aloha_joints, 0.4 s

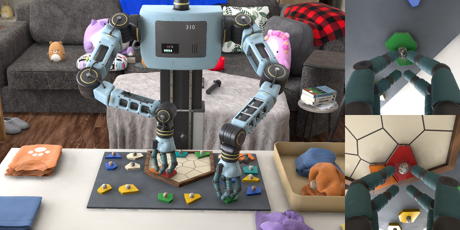R joints 53 26 -92 98 51 -80 45, 381 -57 844, 5 -4 -100, 85 53 2, 23, tips 19 -19 130, 19 21 131, -19 14 129, -19 -14 129. L joints 59 28 -85 65 -111 66 74, 533 164 833, 4 -6 -100, 83 56 0, 10, tips 19 13 131, 19 -13 131, -19 -9 129, -19 10 129. Torso joints 811. Base. Camera 2037 26 1755, -92 -3 -39, -3 100 0
[1.026, 0.483, -1.485, 1.139, -1.931, 1.151, 1.288, 0.09, 0.019, 0.013, 0.131, 0.019, -0.013, 0.131, -0.019, -0.009, 0.129, -0.019, 0.010, 0.129, 0.930, 0.445, -1.601, 1.709, 0.884, -1.394, 0.790, 0.21, 0.019, -0.019, 0.130, 0.019, 0.021, 0.131, -0.019, 0.014, 0.129, -0.019, -0.014, 0.129, 0.811, 0.000, 0.000, 0.000]

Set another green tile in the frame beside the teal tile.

[1.070, 0.544, -1.473, 1.268, -1.921, 1.221, 1.325, 0.00, 0.019, 0.003, 0.126, 0.019, 0.004, 0.124, -0.019, 0.003, 0.124, -0.019, -0.002, 0.124, 0.970, 0.501, -1.579, 1.825, 0.922, -1.463, 0.816, 0.22, 0.019, -0.020, 0.131, 0.019, 0.020, 0.131, -0.019, 0.019, 0.130, -0.019, -0.019, 0.130, 0.811, 0.000, 0.000, 0.000]
